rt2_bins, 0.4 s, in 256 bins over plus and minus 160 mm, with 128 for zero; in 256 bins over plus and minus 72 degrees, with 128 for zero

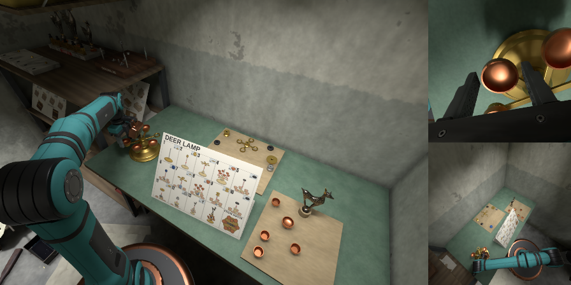R 564 222 107, 0 0 -100, 100 -2 0, 56. Camera -76 -372 805, 72 16 -67, 24 -97 2

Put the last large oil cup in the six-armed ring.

0 128 127 151 128 128 128 125
